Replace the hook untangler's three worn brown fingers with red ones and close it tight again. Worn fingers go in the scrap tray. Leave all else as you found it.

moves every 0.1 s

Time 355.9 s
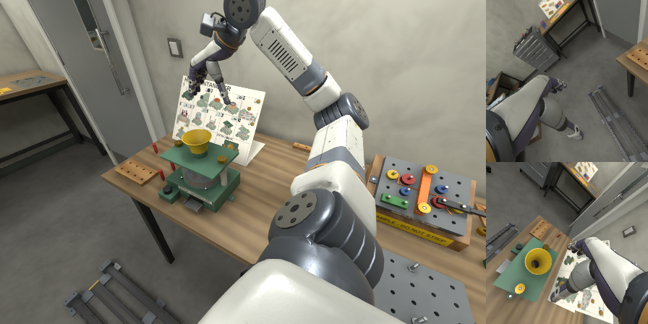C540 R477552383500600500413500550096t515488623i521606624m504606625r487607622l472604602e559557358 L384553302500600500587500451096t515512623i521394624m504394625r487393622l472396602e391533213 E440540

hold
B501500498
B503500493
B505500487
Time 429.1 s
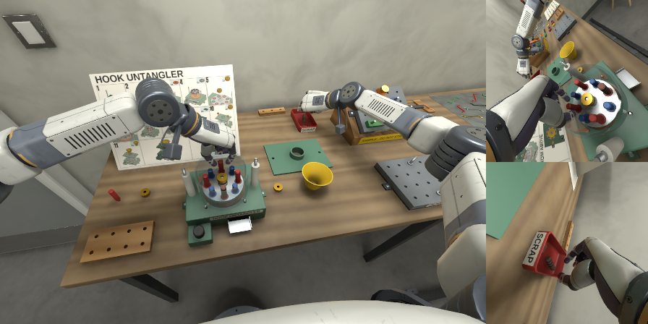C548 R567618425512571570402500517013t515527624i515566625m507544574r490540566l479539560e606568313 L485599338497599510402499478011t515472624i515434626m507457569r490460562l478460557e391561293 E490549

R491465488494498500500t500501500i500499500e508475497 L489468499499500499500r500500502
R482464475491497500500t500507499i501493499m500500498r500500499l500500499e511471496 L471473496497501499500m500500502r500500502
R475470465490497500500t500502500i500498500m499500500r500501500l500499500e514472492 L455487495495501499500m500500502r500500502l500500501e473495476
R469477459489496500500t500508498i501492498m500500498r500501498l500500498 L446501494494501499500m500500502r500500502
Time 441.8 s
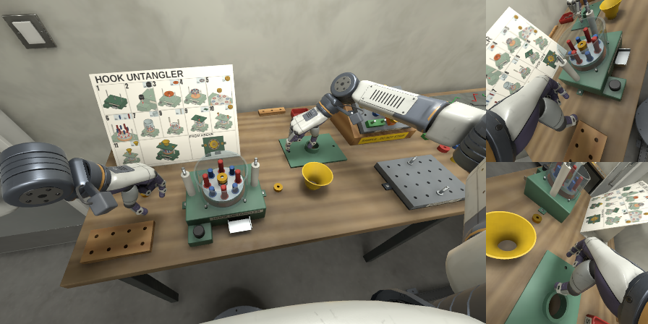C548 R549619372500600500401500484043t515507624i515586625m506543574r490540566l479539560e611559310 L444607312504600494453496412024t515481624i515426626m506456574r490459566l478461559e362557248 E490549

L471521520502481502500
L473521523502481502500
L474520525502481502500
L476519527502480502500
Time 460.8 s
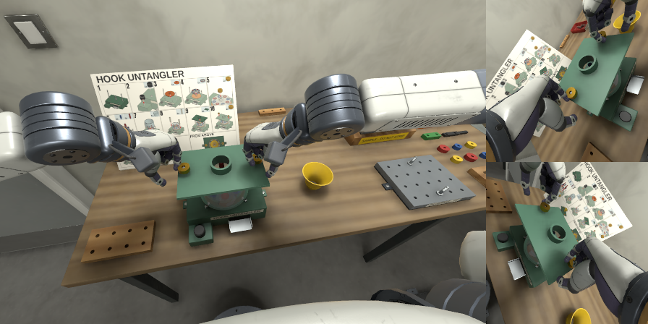C548 R510589325500600500428500569022t515520624i517569625m506543574r490540566l478539559e612535308 L459589321500600500458500409021t515481624i515432625m506456574r490460566l478461560e372552271 E490549

R505500518i498508501 L519501503i499489501
R512500514i498506501e507500493 L518500496i500495500
R515501508 L514500490i501499500
R515500501i499499500 L507500486i501503500
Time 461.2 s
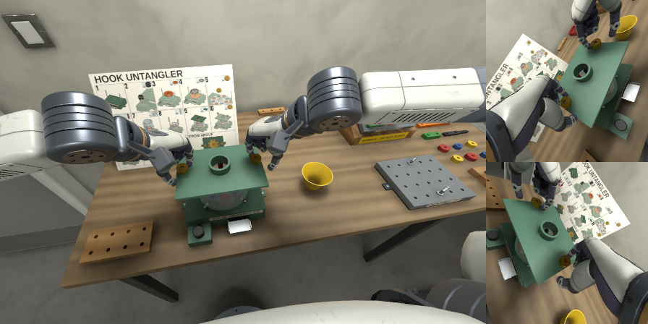C548 R512589330500600500428500569027t515520624i515580626m506543574r490540566l478539559e613536305 L465589320500600500458500409027t515481624i514420626m506456574r490460566l478461560e374552275 E490549

R513500496i500496499 L500500485i501505499
R511500491i500495499 L495500487i501506499
R508500487i501493499 L490500488i500508499
R502499484i501492499 L486500492i500510499
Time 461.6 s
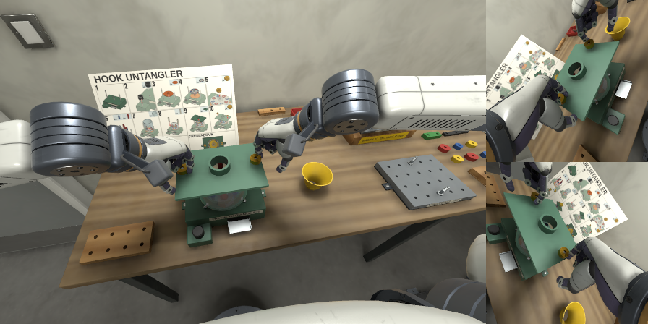C549 R517589328500600500428500570027t515519624i513580625m506543574r490540566l478539559e617537301 L464589315500600500457500410028t515481624i516419626m506456574r490460566l478461560e372552273 E490549

R495499483i502492500 L482500497i499511499
R487500486i502494500 L480500505i498509499
R482501491 L481501511
R482501499 L488502516i497498500
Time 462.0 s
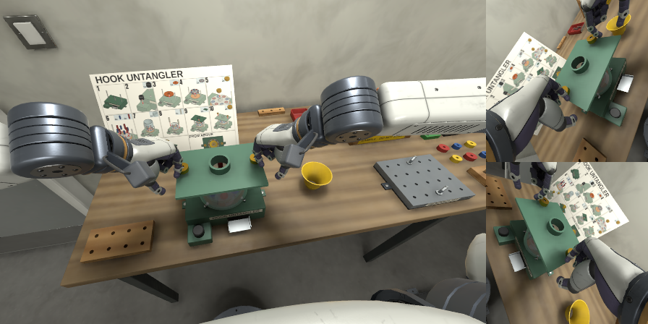C548 R515589323500600500428500570021t515519624i515568624m506543574r490540566l478539559e616537304 L459589316500600500457500410021t515481624i516434624m506456574r490460566l478461560e370552268 E490549

R484502505i500504501 L496502518i497495501
R488501511i500506501 L505501517i498493501
R493501515i500506501 L511501514i498490502
R499500517i499507501 L516501509i498488502
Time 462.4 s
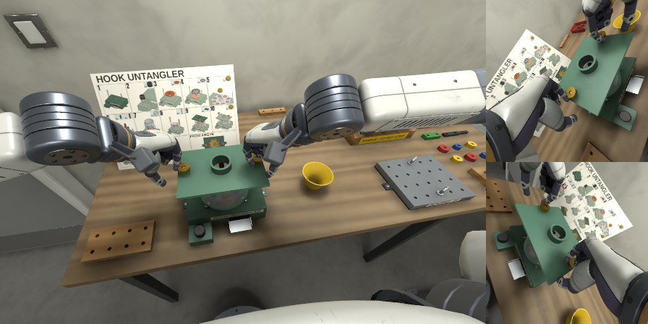C548 R510589326500600500428500569022t515520624i517570625m506543574r490540566l478539559e612535308 L459589321500600500458500409021t515481624i515433625m506456574r490460566l478461560e372553271 E490549

R505501517i499507501e502499498 L519501503i499489501
R512501514i498505500 L519500496i500494500
R516500508 L515500490
R515499501i499498499 L507500486i501502500e500495501
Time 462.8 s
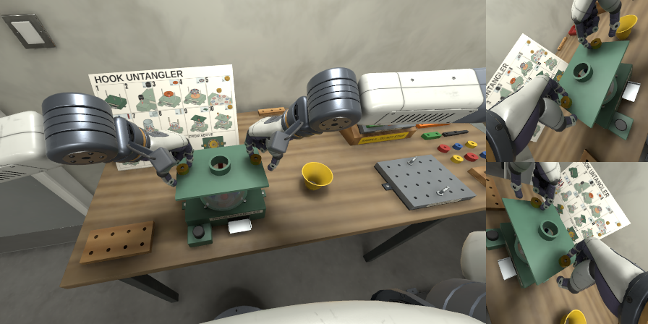C548 R512589330500600500428500569027t515520624i515580626m506543574r490540566l478539559e613536305 L465589320500600500458500409027t515481624i514420626m506456574r490460566l478461560e374553275 E490549

R513499496 L501500485i501504500
R510500491i500495500 L495500486i501506500
R507500487i500494500 L490500488
R502500484i501492500 L485500492i500510499
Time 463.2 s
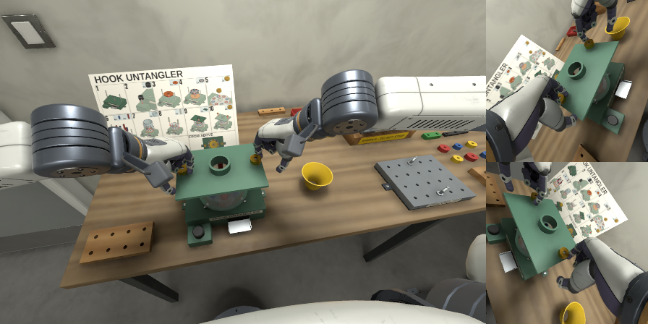C548 R517589328500600500428500570027t515519624i513580625m506543574r490540566l478539559e617538301 L465589315500600500457500410028t515481624i516419626m506456574r490460566l478461560e372551273 E490549

R495500483i502492500 L482500498i499510498
R488500485i502493499 L480501505i498509498
R482501490 L481501512i498504499
R481501499i501501500 L488502516i497498500
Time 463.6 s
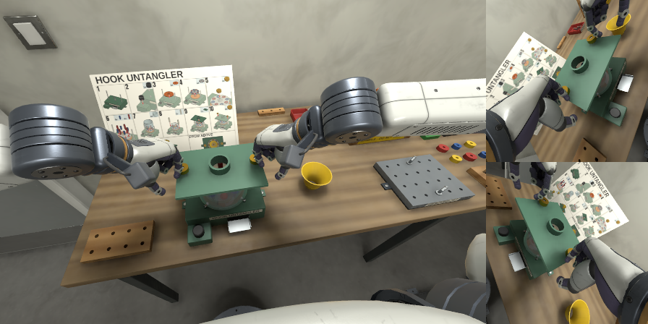C548 R515589323500600500428500570021t515519624i515568624m506543574r490540566l478539559e616537304 L459589316500600500457500410021t515481624i516434624m506456574r490460566l478461560e369552268 E490549

R484502505i501504501 L497502518i497495501
R489501511i500505501 L505501517i497493501
R493501514i499507501 L511501514i498490502
R499501517i499507501 L516501509i498488502
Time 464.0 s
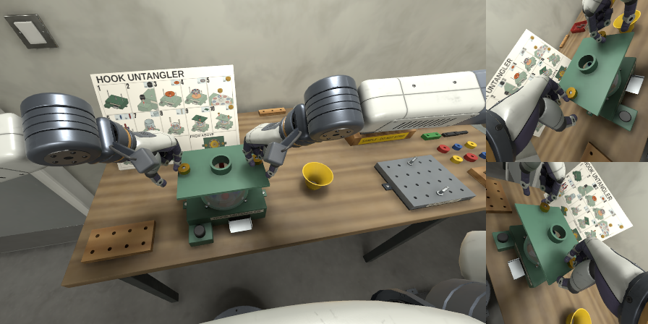C548 R510589326500600500428500569022t515520624i516570625m506543574r490540566l478539559e612536308 L459589321500600500458500409021t515481624i515433624m506456574r490460566l478461560e372553271 E490549

R504501517i498507501e502498498 L518501504i498489502
R507500512i498506501e503499497 L515501500i500494500
Re502499498
Ri499499500 Li501502500
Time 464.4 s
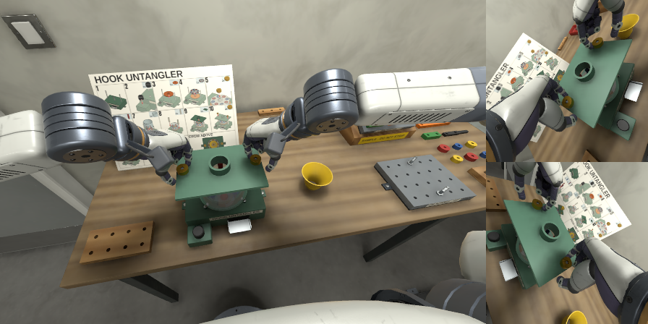C548 R510589329500600500428500569027t515520624i515579626m506543574r490540566l478539559e611535307 L464589322500600500458500409027t515481624i514421625m506456574r490460566l478461560e373553274 E490549

Ri500497499 Li501504500
Ri500496499 Li501504500
Ri500496499 Li500504500
R502500500i500496500 L501499499i500504500
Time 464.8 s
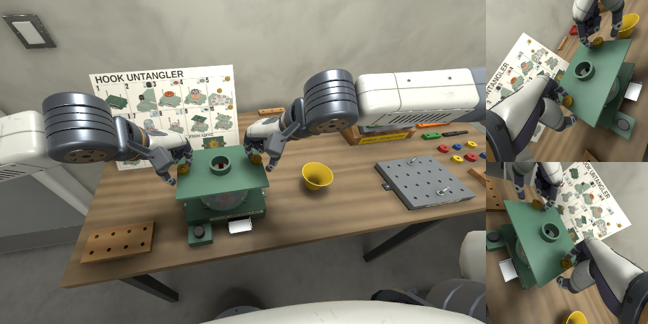C548 R510590330500600500428500569026t515519624i514577625m506543574r490540566l478539559e612535307 L464590322500600500457500409026t515481624i515423626m506456574r490460566l478461560e374553274 E490549

R506500502i501495500 L504499495
R511500503 L508500490i501504499
R515500500i501494499 L507500486i501506499
R516500495i500493499 L504500483
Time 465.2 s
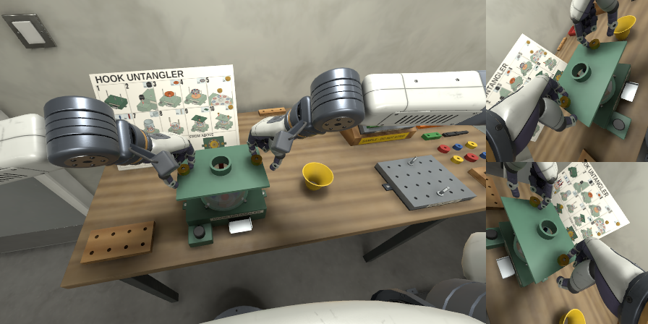C549 R514590330500600500428500569026t515519624i515578626m506543574r490540566l478539559e615537304 L466590319500600500458500409027t515481624i515421626m506456574r490460566l478461560e375552275 E490549

R513499489i500492499 L497499483i501509499
R508499485 L490499486i501510499
R501499484i502493500 L484500492
R494500484 L483500498
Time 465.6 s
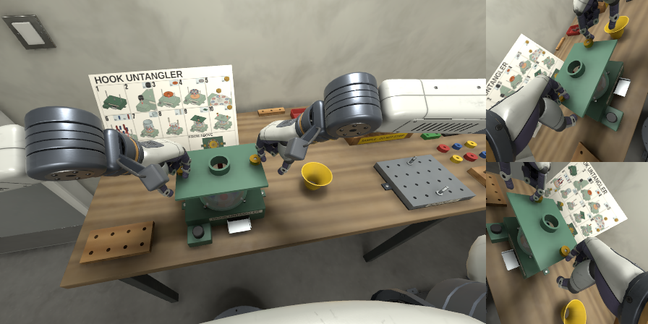C548 R517589327500600500428500570023t515519624i514572625m506543574r490540566l478539559e618538301 L463589314500600500457500410023t515481624i517430625m506456574r490460566l478461560e371553272 E490549

R489501487 L483500505i498502500
R485501491i501501500 L486501511i498498500
R484501499i500504500 L491501515i498496500
R485501504i500505500 L497502517i498493501
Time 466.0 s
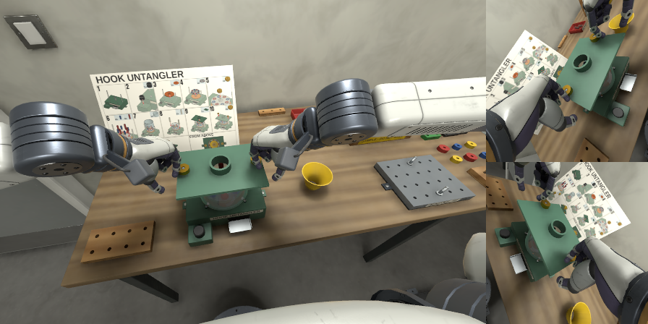C548 R513589323500600500428500569021t515519624i516567625m506543574r490540566l478539559e614536305 L458589317500600500457500410020t515481624i516435624m506456574r490460566l478461560e370553268 E490549

R489501510i499507501 L505502516i498490501e505498509
R493501514i499506501e492495506 L511501514i498488502
R500501517i499507501 L516501509i498486502
R506501517i499506501 L519501504i499486502
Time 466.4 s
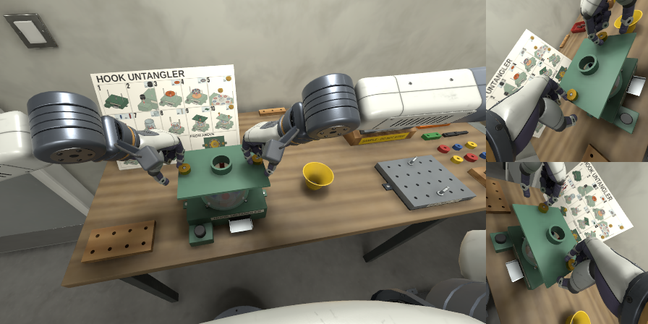C548 R510589327500600500427500569023t515520624i516573625m506543574r490540566l478539559e612535308 L461589322500600500458500409024t515481624i514426625m506456574r490460566l478461560e373552272 E490549

R507500511i498505500 L516500500
R505500504
Ri499498499 Li501504500
Ri500496500 Li501506499
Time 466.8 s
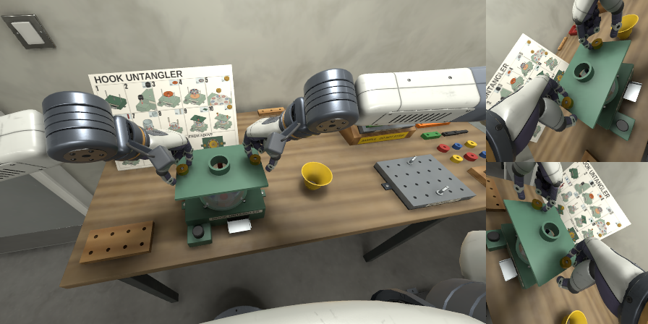C548 R510589330500600500428500569027t515519624i514579625m506543574r490540566l478539559e611535307 L464589322500600500458500409027t515481624i514420626m506456574r490460566l478461560e374552275 E490549

hold
Ri500496500
Ri501495500 L500500499i500504500
hold
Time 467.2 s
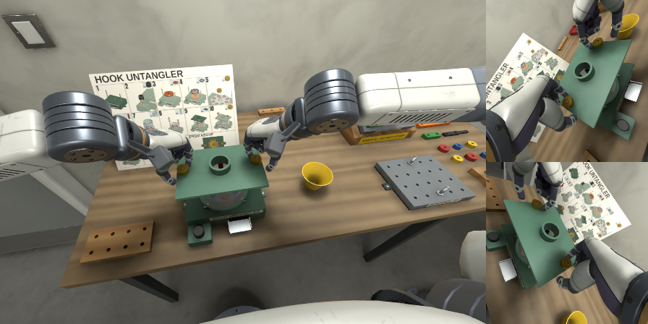C548 R511589330500600500428500569026t515519624i514578626m506543574r490540566l478539559e612535307 L464589322500600500458500409026t515481624i515423625m506456574r490460566l478461560e374552275 E490549

Ri501494499 Li500504500
R501500499
Ri501494499 Li500505500
Ri501493499 Li500506499
Li501506499
R503500500500498500500i501492499 L503500497500498500500
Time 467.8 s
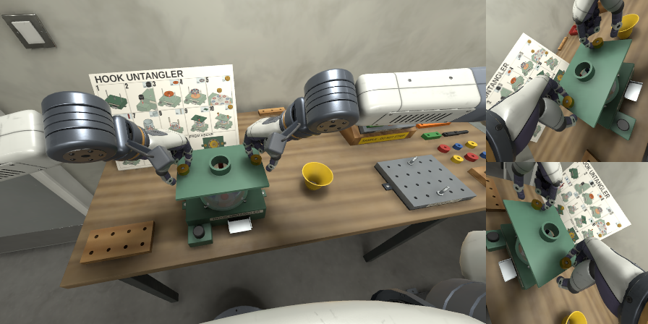C548 R511589330500600500428500569025t515519624i515577625m506543574r490540566l478539559e612535307 L464589321500600500457500409026t515481624i515424625m506456574r490460566l478461560e374552274 E490549

R509499503500494500500 L507500492500494500500i501506499
R514499503500492500500i500492499 L510500487500491500500
R518500501500490500500i500491499 L509500484500490500500i501508499
R517500495500490500500 L509500487500490500500
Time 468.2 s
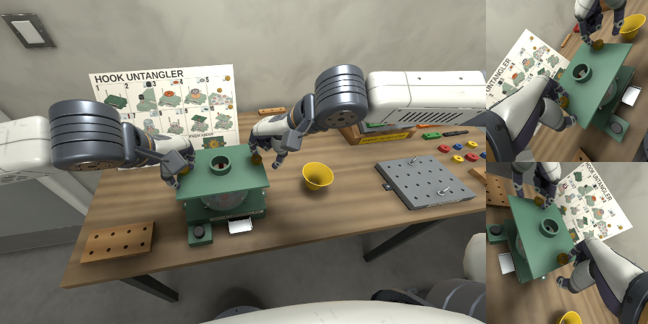C549 R515589331500600500421500562025t515519624i514576625m506543574r490540566l478539559e616537302 L467590318500600500467500406026t515481624i515422625m506456574r490460566l478461560e377551278 E490549

R513499491500490500500i501491499 L511499495500490500500i500510499
R506499488500489500500i501494500 L508499506500490500500
R502500488500489500500i501498500 L500500517500490500500i499498501
R498501488499490500500i501501501 L493500519500488500500i499495501
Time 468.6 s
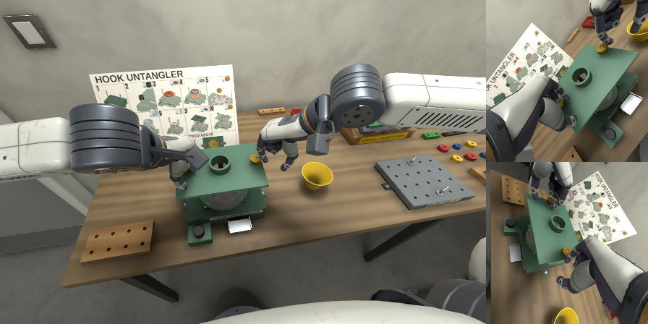C548 R518589328500600500414500550021t515519624i515567625m506543574r490540566l478539559e620540298 L469589320500600500480500402022t515481624i515431625m506456574r490460566l478461560e381551284 E490549

R493501490499493500500i501503501 L489499514500486500500
R489501493500495500500i500505501 L490498508500485500500t500496500i500505500
R486501497i499507500 L493499504500485501500i500505500e507494507
R485501502i499508500 L496500503500484501500t500496501i500506500e508492509
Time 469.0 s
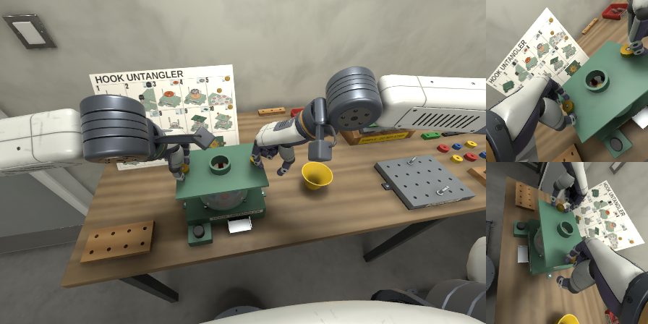C548 R515589325500600500410500543021t515520624i516569625m506543574r490540566l478539559e618539301 L466589324500600500500500400019t515478624i515431626m506456574r490460566l478461560e383550286 E490549

R487500509i499508500 L498500502500484500500t500497501i500506500
R491500514i498509501 L499500501500487500500t500496500i500506500
R496500517i498509501e493497506 Lt500495500i500504500
R503500519e500497500 Lt500494500i500501500
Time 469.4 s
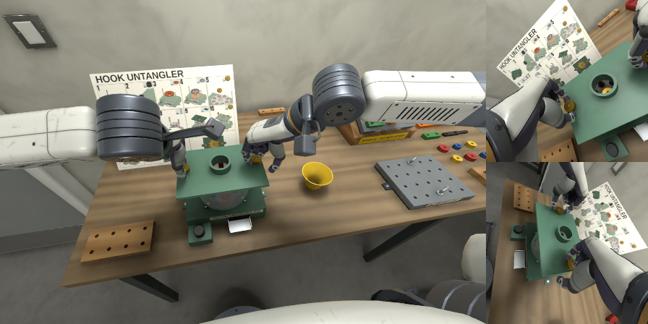C548 R511589328500600500410500543026t515520624i516577626m506543574r490540566l478539559e615538305 L465589324500600500517500401013t515474624i515434626m506456574r490460566l478461560e387548289 E490549

R509500516i498502500 Lt500495500
R513500510i499498500 Lt500496499i500507498
R515500504i500497500 Lt501489497i502514496m500500498r500500498l501500498
R512500504i500494499 Lt502483494i503520493m500500497r500500497
